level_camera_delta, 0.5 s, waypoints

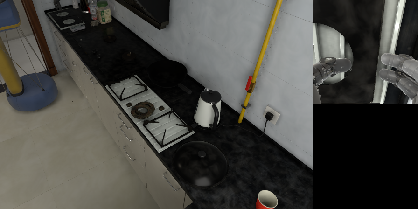R -1143 1082 2816, -2 100 3, -57 -3 82, 50, tips 0 -37 160, 15 35 161, -15 36 161. Base. Camera 1114, 0 68 74, 100 1 0

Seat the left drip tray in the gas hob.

R500523500500500500501t500500500i500500500m500500500 B500500500
